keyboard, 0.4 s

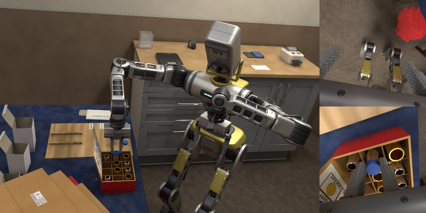R -95 906 1132, 2 99 -13, 99 0 11, 25. L 274 732 996, 0 100 0, -80 0 59, 110. Base. Camera 995, 5 50 86, 99 -11 0

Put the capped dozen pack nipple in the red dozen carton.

R> f22 x25
